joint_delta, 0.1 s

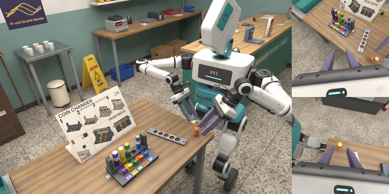R joints 88 51 -86 132 -86 56 -6, 340 -23 129, 5 59 -80, 100 -7 0, 54. L joints 80 45 -53 106 -95 86 8, 528 128 246, 39 -43 -82, -75 -66 -1, 45. Torso joints 307. Base. Camera 1215 419 878, -63 -57 -53, -64 76 -6

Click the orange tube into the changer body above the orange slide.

R489486492493484491504500 B500500500
